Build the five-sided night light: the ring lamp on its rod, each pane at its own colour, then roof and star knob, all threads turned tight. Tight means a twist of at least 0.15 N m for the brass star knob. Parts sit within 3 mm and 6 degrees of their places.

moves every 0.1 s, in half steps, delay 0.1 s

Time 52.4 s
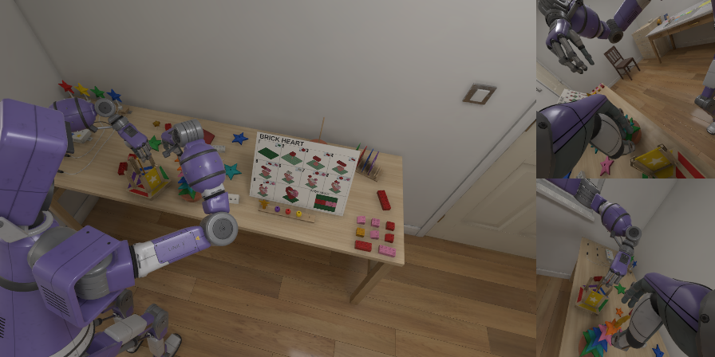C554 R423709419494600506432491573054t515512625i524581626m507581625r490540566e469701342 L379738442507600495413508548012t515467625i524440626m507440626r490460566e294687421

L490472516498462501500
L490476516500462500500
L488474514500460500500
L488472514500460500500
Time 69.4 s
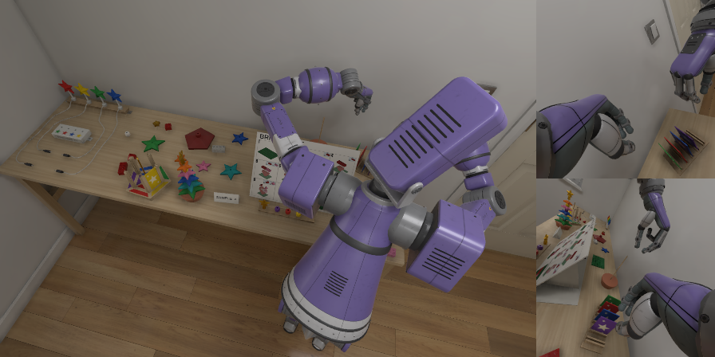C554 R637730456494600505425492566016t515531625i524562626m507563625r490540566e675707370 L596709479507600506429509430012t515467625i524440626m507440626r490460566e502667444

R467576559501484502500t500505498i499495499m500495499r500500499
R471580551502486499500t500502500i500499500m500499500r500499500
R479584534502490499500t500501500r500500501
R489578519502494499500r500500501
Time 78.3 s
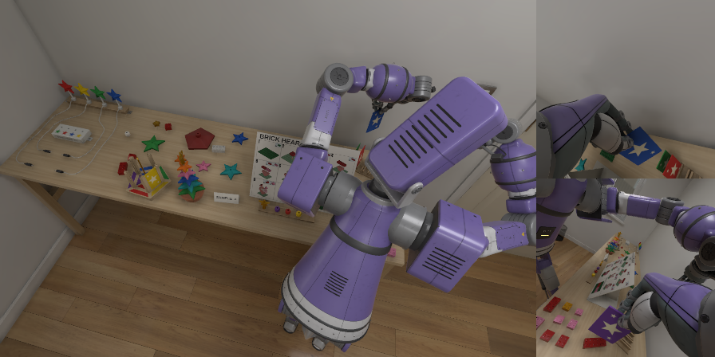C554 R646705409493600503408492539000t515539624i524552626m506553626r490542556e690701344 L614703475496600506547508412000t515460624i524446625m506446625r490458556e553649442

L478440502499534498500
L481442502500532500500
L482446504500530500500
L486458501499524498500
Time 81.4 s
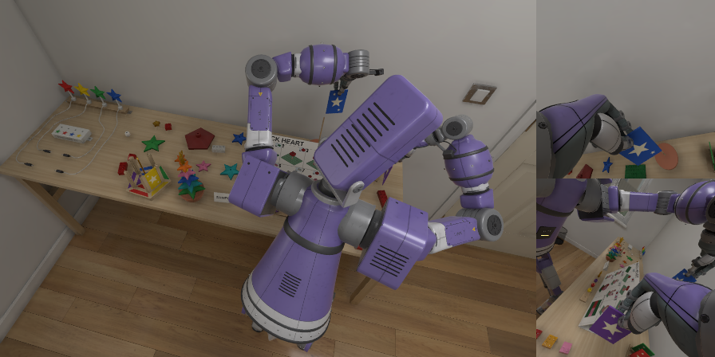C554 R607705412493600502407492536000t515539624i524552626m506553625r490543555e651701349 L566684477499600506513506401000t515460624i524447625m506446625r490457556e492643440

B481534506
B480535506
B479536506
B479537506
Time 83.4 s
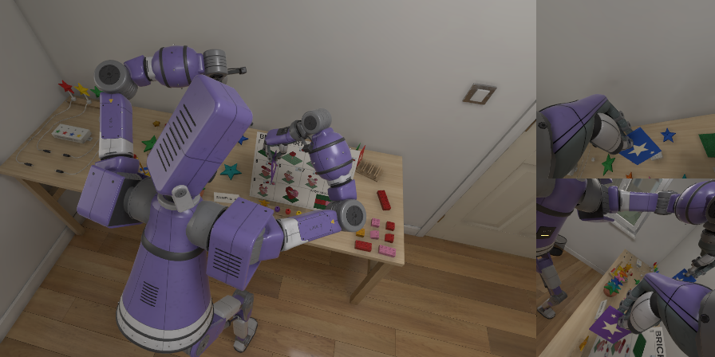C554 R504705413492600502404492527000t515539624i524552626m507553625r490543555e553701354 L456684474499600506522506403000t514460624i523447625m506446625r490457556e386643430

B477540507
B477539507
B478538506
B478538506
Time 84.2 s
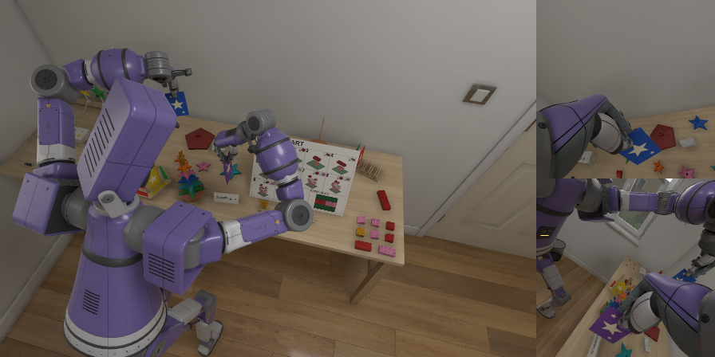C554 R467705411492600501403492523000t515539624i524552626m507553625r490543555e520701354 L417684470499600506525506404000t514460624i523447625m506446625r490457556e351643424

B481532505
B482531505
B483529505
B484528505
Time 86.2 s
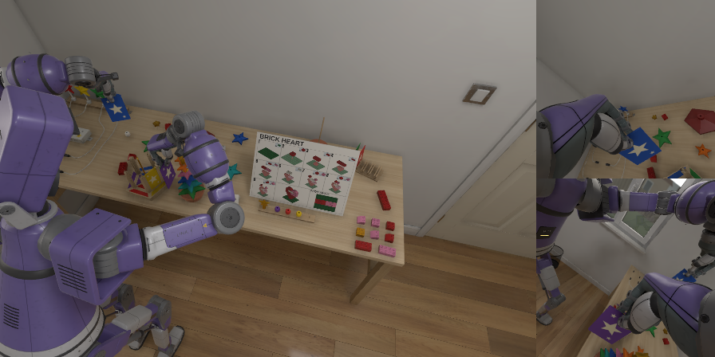C554 R417705406492600501402492519000t515539624i524552626m506553626r490543555e473701351 L365684463498600506530506405000t514460624i523447625m506446625r490457556e301643414

hold
L499500498
Li500505498m500504498
hold
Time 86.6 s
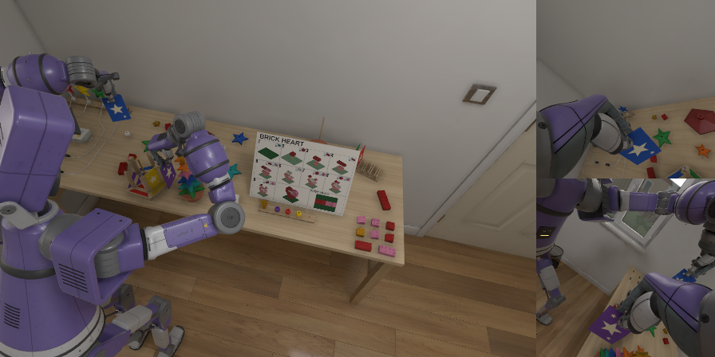C554 R417705406492600501402492519000t515539624i524552626m506553626r490543555e473701351 L365684463498600506530506405000t514460624i523447625m506446625r490457556e301643414

hold
L500528500
L500558500
L500584500
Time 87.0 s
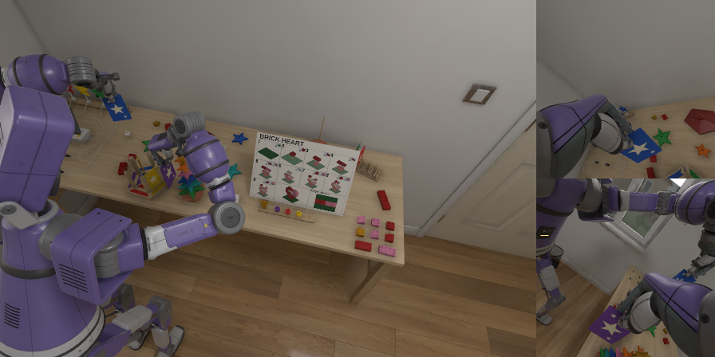C554 R417705406492600501402492519000t515539624i524552626m506553626r490543555e473701351 L365688462498600506530506405000t514460625i524447625m506446625r490457556e300646415

L498592501e495534516
L499596498e497534515
L499594498e502536516
L499596498e504542518
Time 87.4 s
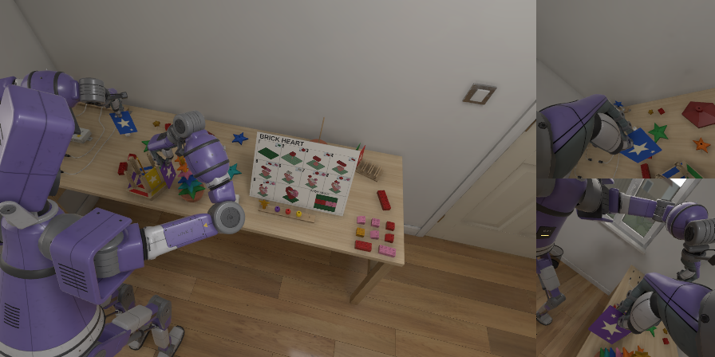C554 R417705406492600501402492519000t515539624i524552626m506553626r490543555e473701351 L365704463498600506530506405000t514460624i524447625m506446625r490457556e300651418

L500594500e502542516
L500588500e507542515
L500578500e507536512
L500558500e507528509
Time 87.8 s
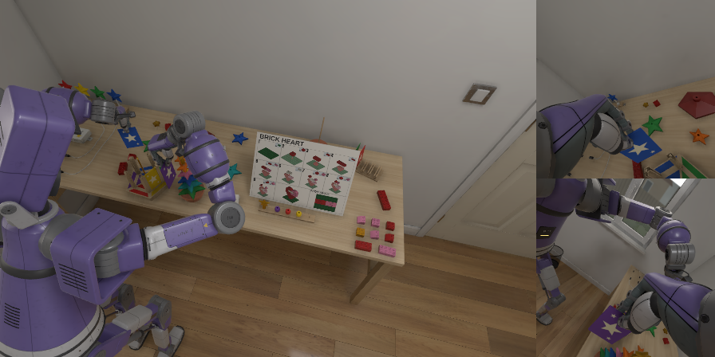C554 R417705406492600501402492519000t515539624i524552626m506553626r490543555e473701351 L365724462498600506530506405000t514460624i524447625m506446625r490457556e301660421

L500542500e505520506
L500522500
L500512500
L500502500
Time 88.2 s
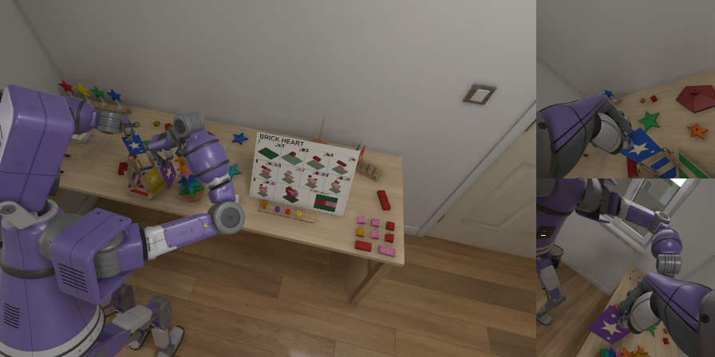C554 R417705406492600501402492519000t515539624i524552626m506553626r490543555e473701351 L365734462498600506530506405000t514460624i524447625m506446625r490457556e302665423

hold
hold
L500500500500496500500t502489496m500505498
L502502499500488500500
L503506498501488502500
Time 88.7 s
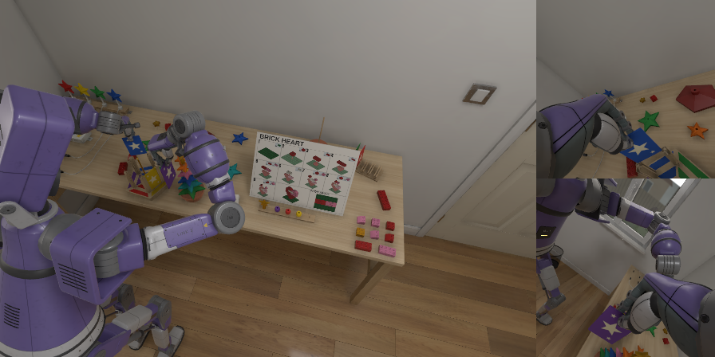C554 R417705406492600501402492519000t515539624i524552626m506553626r490543555e473701351 L365734462498600506532506405000t515460624i524447625m507446625r490457556e303665423

L502510499501492502500
L500512500
L498514501
L500512500
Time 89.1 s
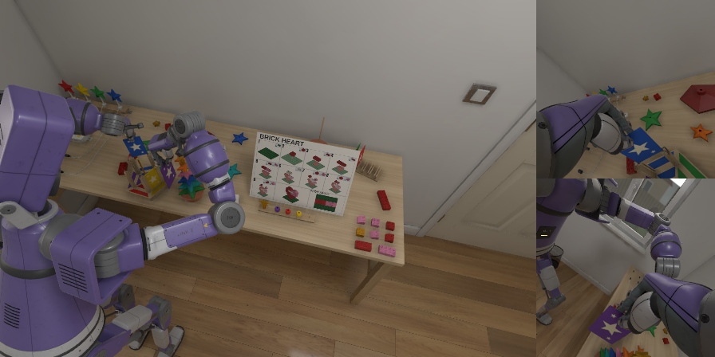C554 R417705406492600501402492519000t515539624i524552626m506553626r490543555e473701351 L365736462497600507536507407000t515460624i525447625m507446625r490457556e305666423

L500512500
L500512500
L500512500
L500510500
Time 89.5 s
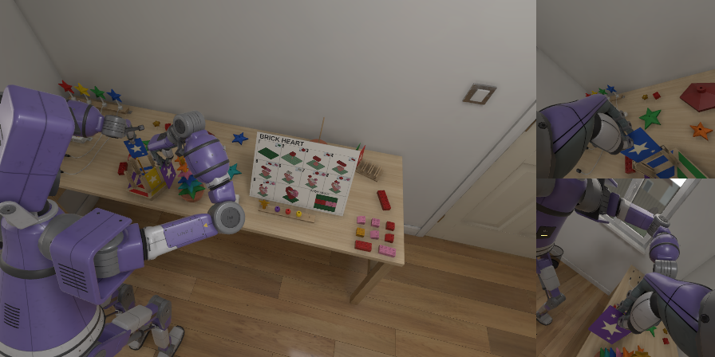C554 R417705406492600501402492519000t515539624i524552626m506553626r490543555e473701351 L365738462497600506537507407000t515460624i525447625m507446625r490457556e305667424

L500506500
hold
hold
L500524500
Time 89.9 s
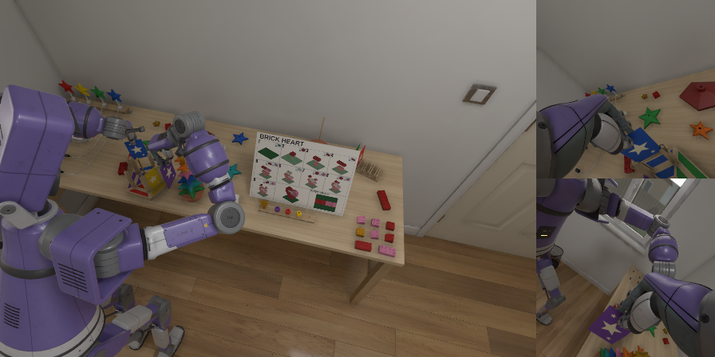C554 R417705406492600501402492519000t515539624i524552626m506553626r490543555e473701351 L365740462497600507536507407000t515460624i525447625m507446625r490457556e305668424

Rt501512496m500493496 L500550500e511518504
L500568500
L500574500
L500572500
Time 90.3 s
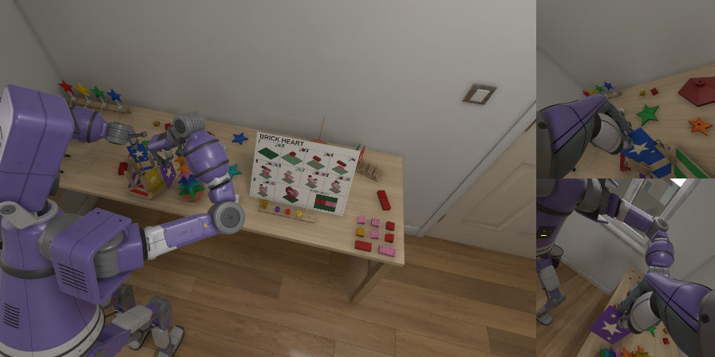C554 R417705406492600501402492519000t515539624i524552626m507552625r490543555e473701351 L365748462497600506536507407000t515460624i525447625m507446625r490457556e307672425

L500562500
L500548500
L500534500e508516501
L500518500
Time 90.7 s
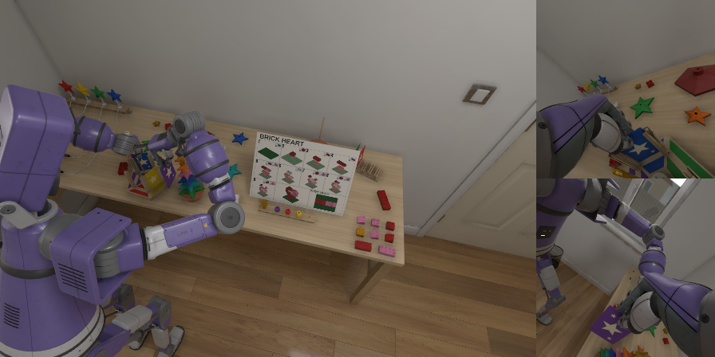C554 R417705406492600501402492519000t515539624i524552626m507552625r490543555e473701351 L365762462497600506536507407000t515460624i524447625m507446625r490457556e310681426

hold
hold
Lt501492497i498503499m499504498
Lt500497499i499501499m500501499
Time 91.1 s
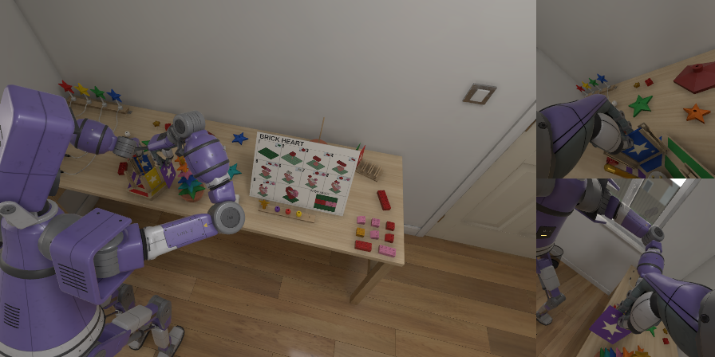C554 R417705406492600501402492519000t515539624i524552626m507552625r490543555e473701351 L365764462497600507536507407000t515460624i524447625m507446625r490457556e310681426

Lt500501500i500499500m500499500
Lt500501500i501499500m500499500
Lt500502500i501498500m500498500
Lt500502500i500497500m500497500
Lt500505500i500495500m500495500r500501501
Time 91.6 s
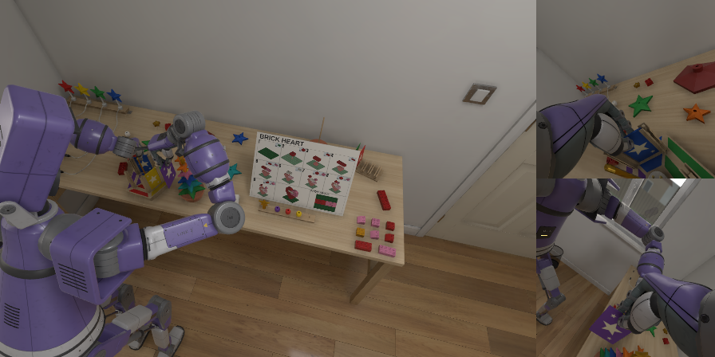C554 R417705406492600501402492519000t515539624i524552626m507552625r490543555e473701351 L365764462497600507536507407003t515462624i525445625m507444625r490457556e310681426

Lr500501505
Li499497500m500498500r500503507
Lr500502507
Lr500501505
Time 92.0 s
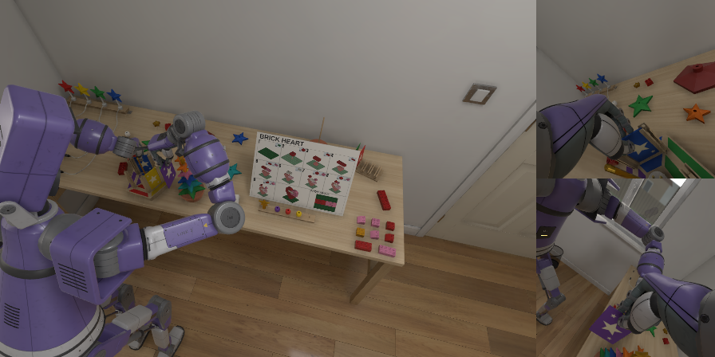C554 R417705406492600501402492519000t515539624i524552626m507552625r490543555e473701351 L365764462497600507536507407012t515467624i524440625m507439625r490460563e310681426

hold
R495500504 L500494500r500500502
R474506518500498500500 L500466500
R447512536500496500500 L500432500
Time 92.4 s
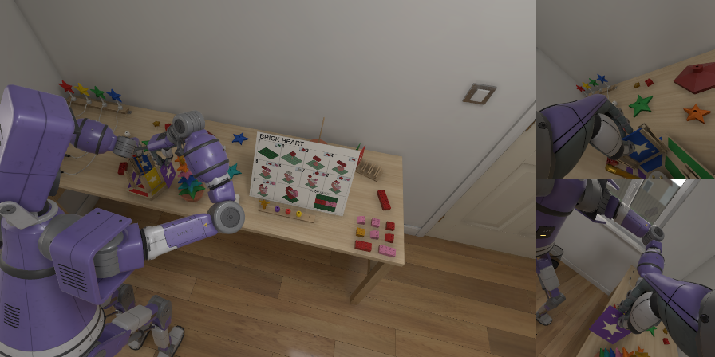C554 R416705406492600501402492519000t515539624i524552626m507552625r490543555e473701352 L365763462497600506536507407012t515467624i523440625m507439625r490460566e310681426

R427516549500494500500 L498408501e481446495
R417518557502494499500 L491400502e475440491
R416518558502494499500 L464410506498494501500e457448488
R416518558500492500500 L435428508498488501500e439460484
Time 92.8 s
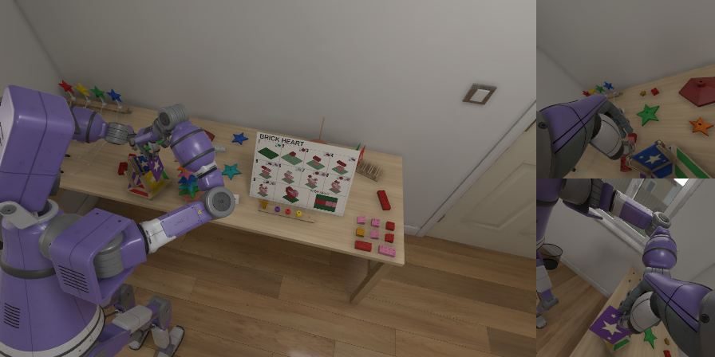C554 R401709417493600501401493515000t515539624i524552626m507552625r490543555e465702364 L364744462497600507537507407012t515467624i523440625m507439625r490460566e306671425

R414518559500492500500 L409456510500484500500e424474478
R414518559502494499500 L397476512500482500500
R416522558502494499500 L392492511500482500500
R414518559503494500500 L390490512500482500500
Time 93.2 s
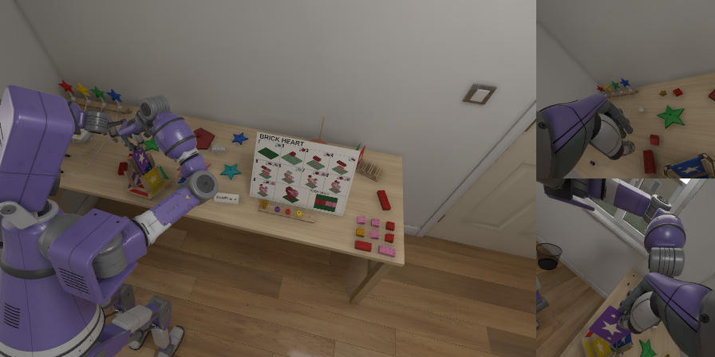C554 R381713431493600500401493509000t515539624i524552626m507552625r490543555e447701381 L342735465497600506549507413012t515467624i523440625m507439625r490460566e286666419

R413520561503492500500 L387490512500482500500e423502463
R414520559502492499500 L392490511501482502500e429502461
R417526557502494499500 L393488513501482502500e436504461
R427536552502494499500 L395490511498482501500
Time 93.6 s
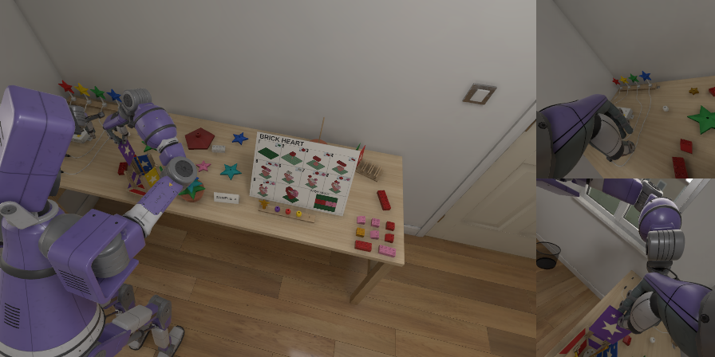C554 R365717442494600500400494504000t515539624i524552626m507552625r490543555e433699388 L321733467496600506558507419012t515467624i523440625m507439625r490460566e274666413

R444556539e444492516 L397490512500482500500
R466572524501498502500e477500506 L405490511501484502500
R489562511e500506500 L428492508501488502500
R498548504e503512498 L451494505500490500500e474520480
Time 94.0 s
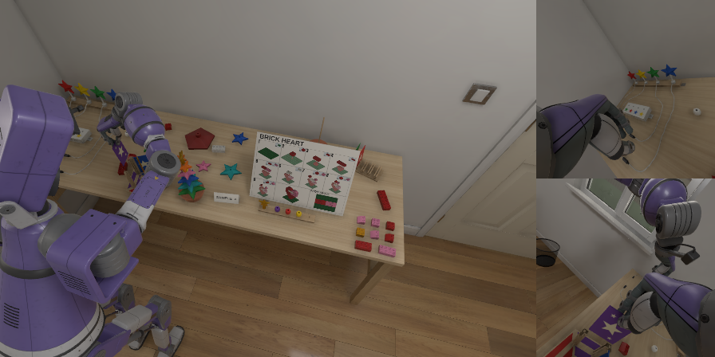C554 R355730449494600500400494501000t515539624i524552626m507552625r490543555e421697392 L299731470495600506568508427012t515467624i523440625m507439625r490460566e260669403

R501526502 L474496503
R500514500 L486498501
L496500501
hold
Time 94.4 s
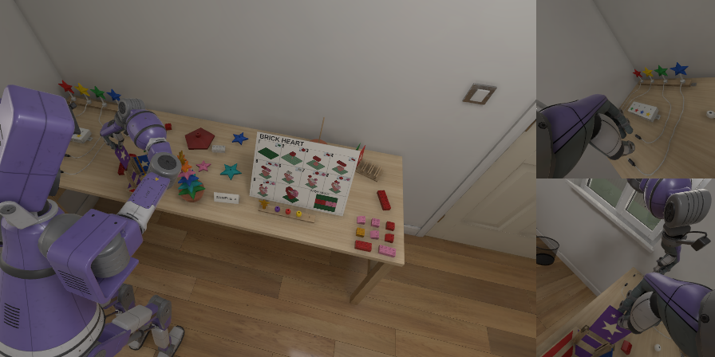C554 R355734449494600500400494501000t515539624i524552626m507552625r490543555e421699392 L295730470495600505570507429012t515467624i523440625m507439625r490460566e258672401

hold
R501500502
R501502502498500504500
R500504500
R500510500500500503500
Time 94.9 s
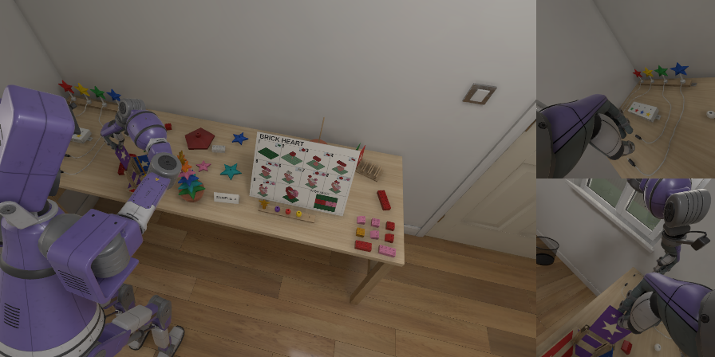C554 R355734449493600500400493501000t515539624i524552626m507552625r490543555e421699392 L295730470495600505570507429012t515467624i523440625m507439625r490460566e258672401

R500510500
R500512500
R500512500
R500512500
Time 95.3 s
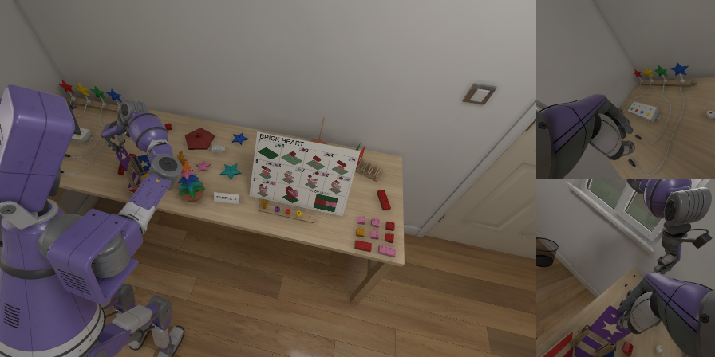C554 R355737449492600499400492501000t515539624i524552626m507552625r490543555e421701391 L295730470495600505570507429012t515467624i523440625m507439625r490460566e258672401

R500512500
R500512500
R500510500
R500506500
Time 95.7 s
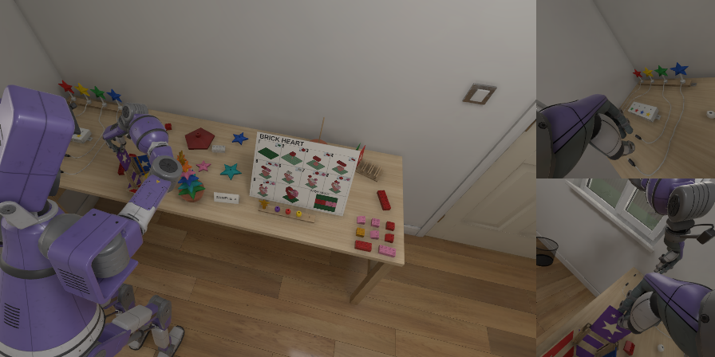C554 R355739449491600499400491501000t515539624i524552626m507552625r490543555e421702391 L295730470495600505570507429012t515467624i523440625m507439625r490460566e258672401

hold
hold
R500504500
R500524500
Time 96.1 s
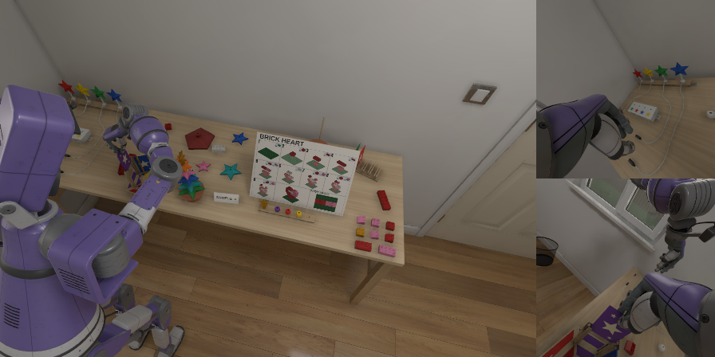C554 R355740449491600499400491501000t515539624i524552626m507552625r490543555e421702391 L295730470495600505570507429012t515467624i523440625m507439625r490460566e258672401

R500548500
R500566500e496520495
R500574500e498512497
R500570500e497506500
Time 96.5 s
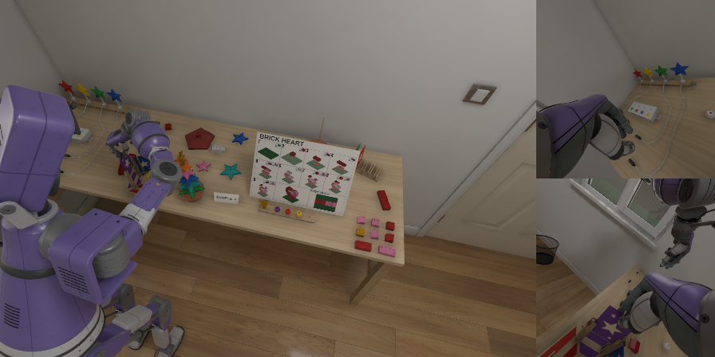C554 R355750449492600499400492501000t515539624i524552626m507552625r490543555e420706390 L295730470495600505570507429012t515467624i523440625m507439625r490460566e258671401

R500566500e494506499
R500548500e494504502
R500534500e494504499
R500516500e497502500
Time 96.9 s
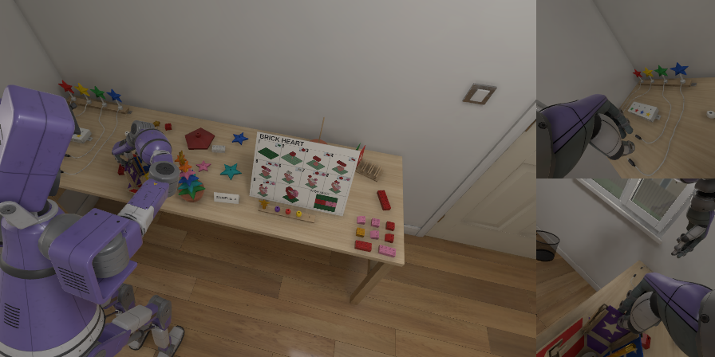C554 R355763449492600499400492501000t515539624i524552626m507552625r490543555e419707390 L295730470495600505570507429012t515467624i523440625m507439625r490460566e258672401

hold
hold
Rt501509498i499496499m499496498
Rt500503499i500499499m500498499
Rt500499500i500501500m500501500
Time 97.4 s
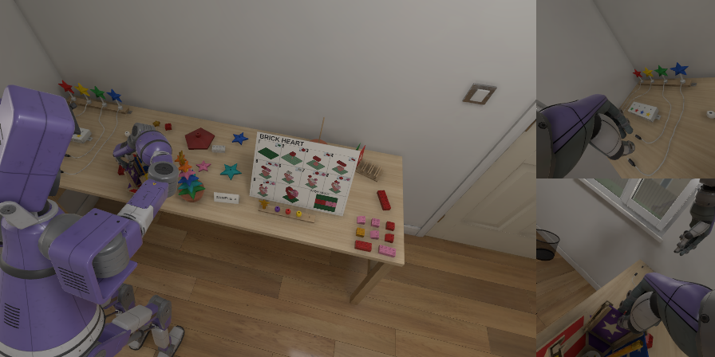C554 R355764449492600499400492501000t515539625i524553626m507553626r490543555e419707390 L295730470495600505570507429012t515467624i523440625m507439625r490460566e258672401

Ri500501500m500501500
Rt500498500i500502500m500502500
Rt500498500i500503500m500502500
Rt500494500i500507500m500507500r500499502
Rt500496500r500499505
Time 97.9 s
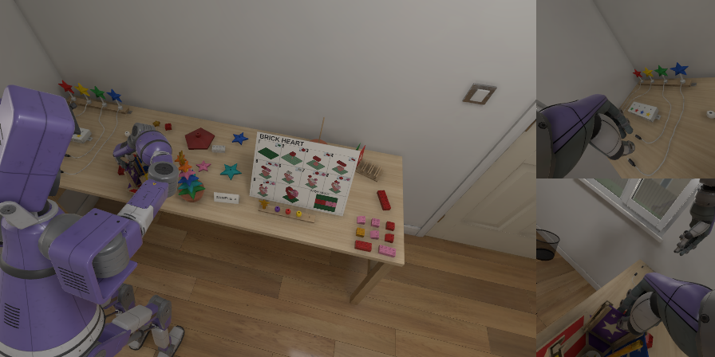C554 R355764449492600499400492501003t515536625i524555626m507555626r490543555e419707390 L295730470495600505570507429012t515467624i523440625m507439625r490460566e258672401

Rt500498500m500504500r500498508
Rr500498507
Rr500499505
Ri499499500r500500503
